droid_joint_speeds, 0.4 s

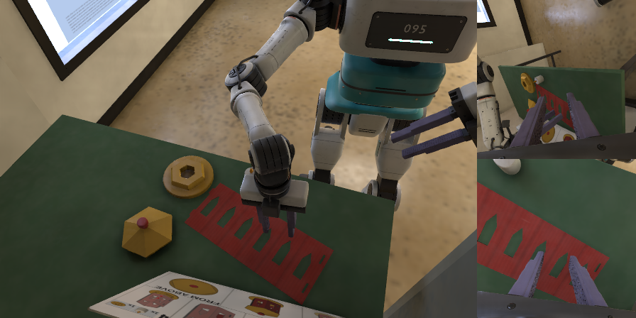R joints 75 29 -56 62 -110 102 28, 601 -245 56, 3 10 -99, 2 100 10, 47. L joints 81 45 -66 116 104 -61 60, 415 -5 191, 7 -75 -66, 17 66 -73, 40. Torso joints 323. Base. Camera 950 -211 755, -59 -20 -78, -23 97 -6

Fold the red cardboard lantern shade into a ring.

[0.01, -0.07, -0.10, -0.23, -0.13, -0.02, 0.09, 0.65, -0.20, 0.14, 0.05, 0.06, 0.12, 0.26, -0.28, 0.69, -0.010, 0.000, 0.000, 0.000]
